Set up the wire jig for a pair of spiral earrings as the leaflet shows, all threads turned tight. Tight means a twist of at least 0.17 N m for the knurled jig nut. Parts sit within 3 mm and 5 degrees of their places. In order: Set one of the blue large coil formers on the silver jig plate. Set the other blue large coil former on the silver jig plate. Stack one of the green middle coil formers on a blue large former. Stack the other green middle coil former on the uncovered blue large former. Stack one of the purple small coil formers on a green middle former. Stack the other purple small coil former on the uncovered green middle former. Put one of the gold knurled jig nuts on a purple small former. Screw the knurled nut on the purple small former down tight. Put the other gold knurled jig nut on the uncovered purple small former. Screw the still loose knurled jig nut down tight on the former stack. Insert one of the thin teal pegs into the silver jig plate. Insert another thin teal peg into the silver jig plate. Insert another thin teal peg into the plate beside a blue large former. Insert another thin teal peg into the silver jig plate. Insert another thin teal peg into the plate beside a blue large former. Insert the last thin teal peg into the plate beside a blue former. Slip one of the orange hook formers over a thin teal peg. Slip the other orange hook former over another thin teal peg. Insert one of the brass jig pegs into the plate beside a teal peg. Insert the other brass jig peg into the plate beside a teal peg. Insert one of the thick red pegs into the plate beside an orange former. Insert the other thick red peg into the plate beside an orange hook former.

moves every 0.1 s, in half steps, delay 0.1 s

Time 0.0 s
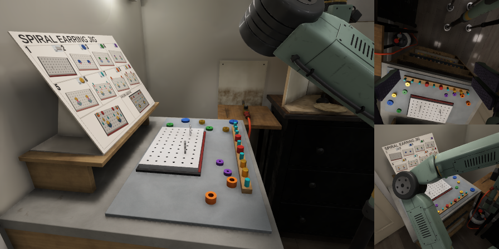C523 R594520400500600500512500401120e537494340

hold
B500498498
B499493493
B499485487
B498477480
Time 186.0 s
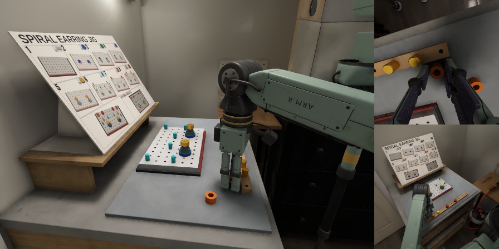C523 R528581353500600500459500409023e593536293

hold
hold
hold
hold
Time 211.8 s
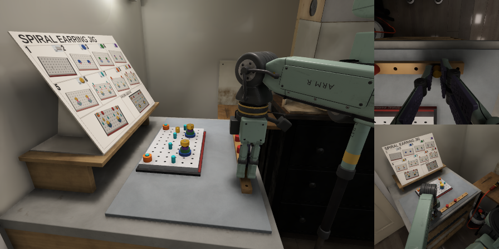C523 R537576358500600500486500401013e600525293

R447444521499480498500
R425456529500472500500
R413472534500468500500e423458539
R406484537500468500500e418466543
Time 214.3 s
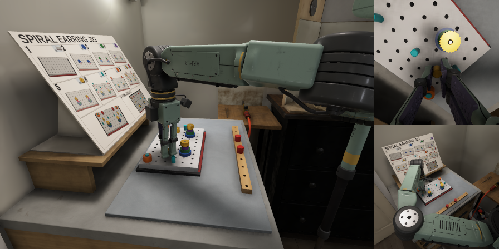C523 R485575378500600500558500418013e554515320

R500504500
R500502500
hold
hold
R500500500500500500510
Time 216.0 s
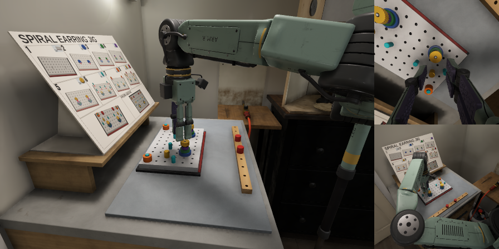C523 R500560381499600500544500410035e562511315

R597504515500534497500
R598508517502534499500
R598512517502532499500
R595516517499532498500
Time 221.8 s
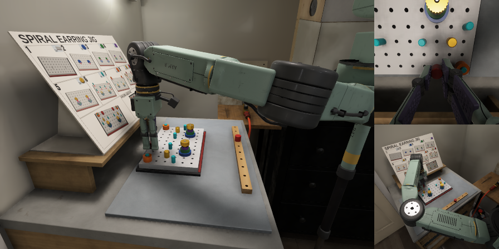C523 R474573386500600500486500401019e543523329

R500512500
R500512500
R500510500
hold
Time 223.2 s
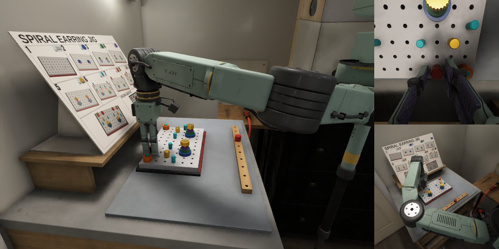C523 R474576386500600500486500401030e543525329

R500464500
R515448506500500500505
R543442514
R569452520
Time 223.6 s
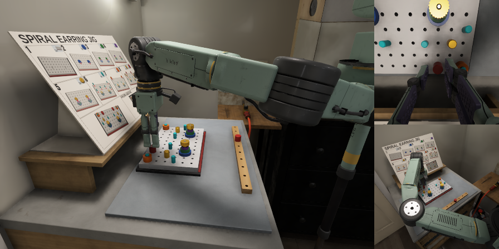C523 R476568387500600500486500401031e544521329

R588468528
R599484531
R601496530e531482474
R602502532
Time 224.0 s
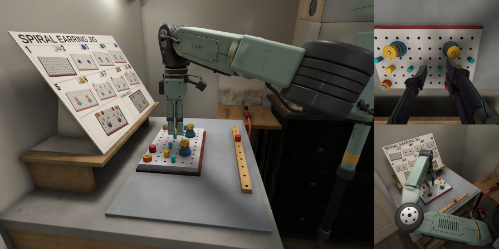C523 R498562393499600500486500401035e552515322

R604504533
R601508533
R602512532
R598514530
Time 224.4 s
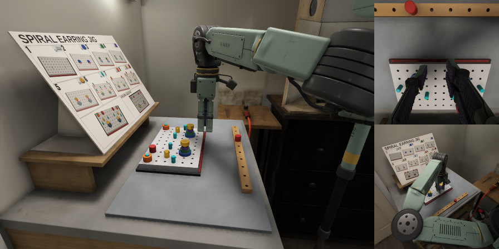C523 R517563399499600500486500401035e556513319

R599518531
R590520529e506490500
R573522525e503490503
R555522519
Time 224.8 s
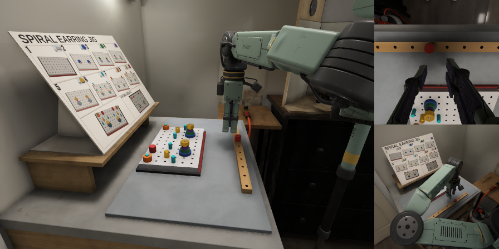C523 R537567405499600500486500401035e558512317

R536520512
R518514506
R507508502
hold
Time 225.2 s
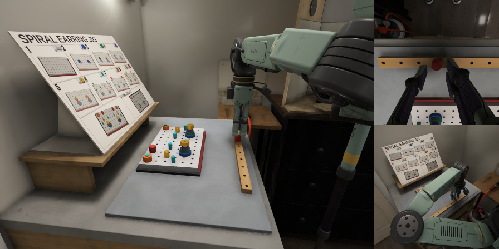C523 R544571407500600500486500401035e558511318

R500500500
hold
R500510500
R500532500
R500538500
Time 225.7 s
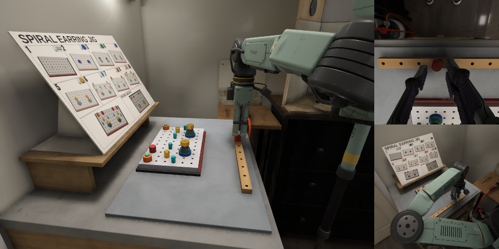C523 R544573407500600500486500401035e557513318

R500528500
R500514500
hold
hold
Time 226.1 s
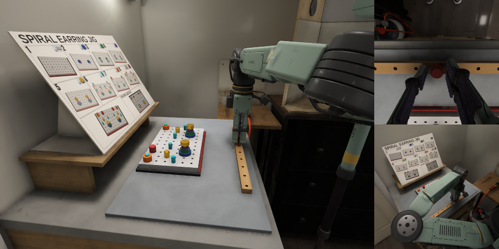C523 R544578407500600500486500401035e557514318

R500500500500500500465
hold
hold
hold
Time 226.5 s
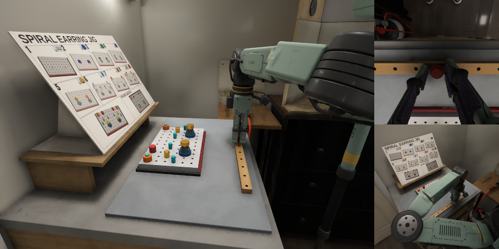C523 R544578407500600500486500401028e557514318

hold
hold
hold
hold
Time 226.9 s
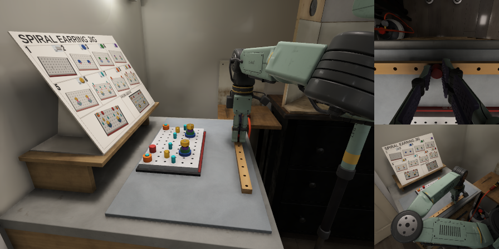C523 R544578407500600500486500401019e557514318

hold
hold
R500476500
R496452501
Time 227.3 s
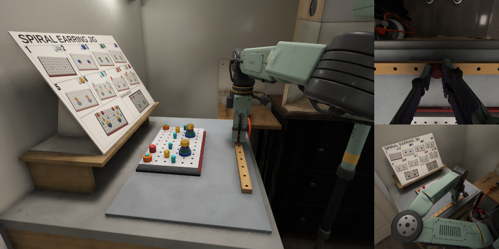C523 R544578407500600500486500401019e557514318

R471440506
R442440509
R418450511
R405464514
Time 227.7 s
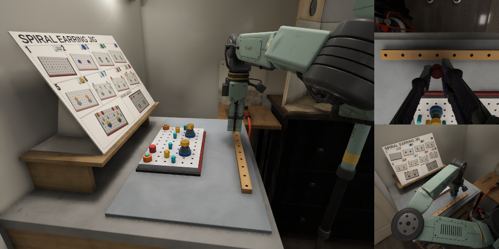C523 R536565409500600500486501401019e555510321

R398476515e468492540
R395482515e468492543
R395488515
R394492514
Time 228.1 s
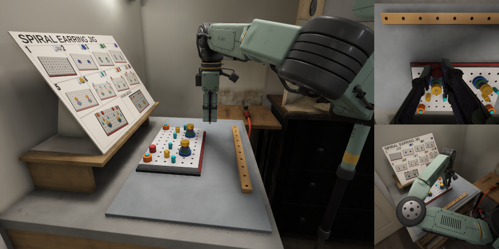C523 R517560412501600500486500401019e549509328

R397500514
R392506515
R399518514
R405528514
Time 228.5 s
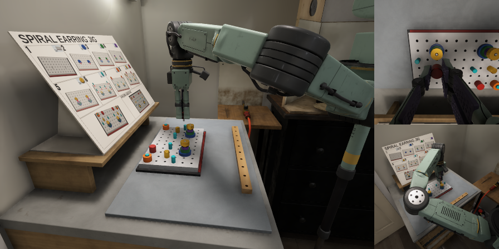C523 R492560415501600500486501401019e539513342

R428540511
R454548507
R478544502
R494534500
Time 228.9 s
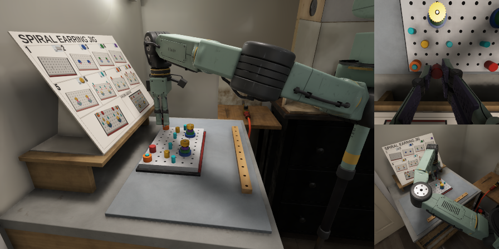C523 R478568417501600500486500401019e535518347

R500518500
hold
hold
hold
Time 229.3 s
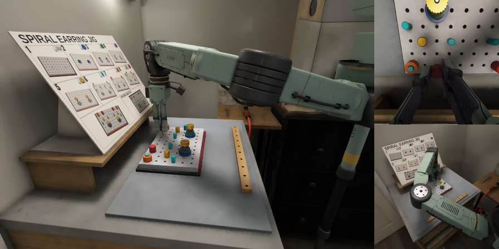C523 R478571417500600500486500401019e535519347

R500504500
R500508500
R500510500
R500510500
R500512500
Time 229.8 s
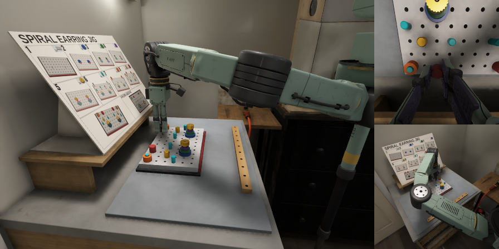C523 R478573417500600500486500401018e534520347

R500514500
R500514500
R500510500
hold
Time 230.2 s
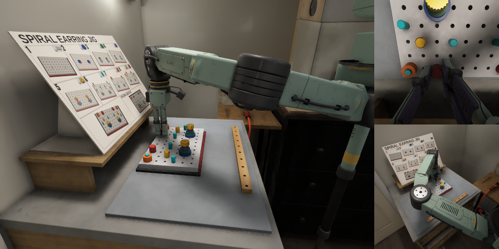C523 R478576417500600500486500401018e534521346

hold
R500502500499500498511
hold
hold
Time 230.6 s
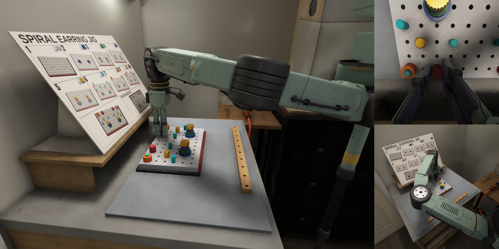C523 R478576417501600500486500401023e534521347

hold
R500496500
R500480500
R502458499
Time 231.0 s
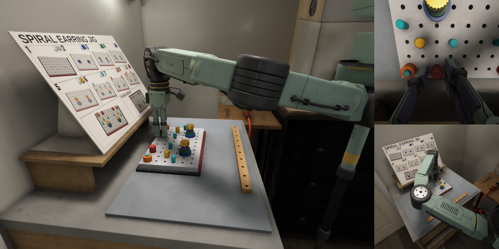C523 R478575417501600500486500401030e534521347

R504436499
R509422495500500500540
R518418493500500500540
R527426488500500500540
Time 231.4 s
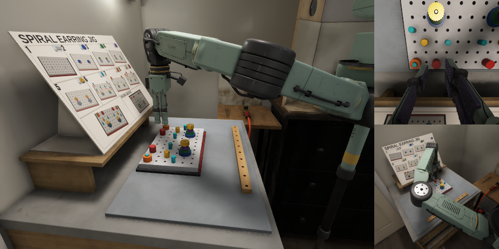C523 R480561416500600500486500401034e535516347

R536436483500500500540
R542442478500500500540
R551450473500500500540
R556458474500500500540
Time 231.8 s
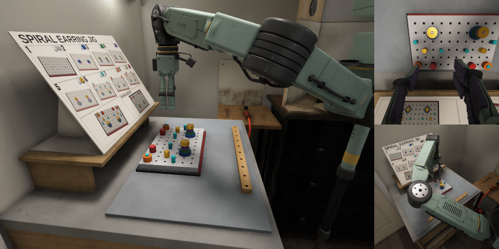C523 R489546412500600500486500401071e542507341

R564464470499500498540e539474459
R570470468499500498540e542476457
R573476465e543486451
R574480464e544490450
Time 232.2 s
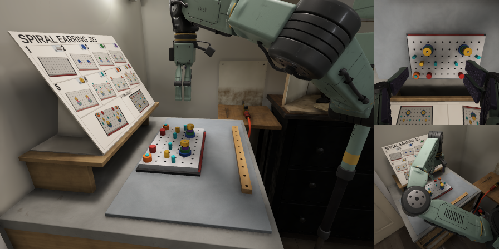C523 R504540405499600500486500401106e551502331

R574488464e545494451
R574492464e548498452
R571496466e545502457
R558498472e537504463
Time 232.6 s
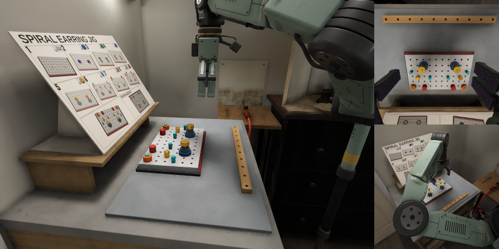C523 R519538397499600500486499401120e561502321

R534500484e520502480
R512500495
hold
hold
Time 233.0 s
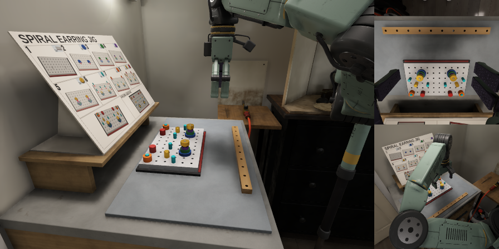C523 R524537395500600500486500401120e564502318

hold
hold
hold
hold
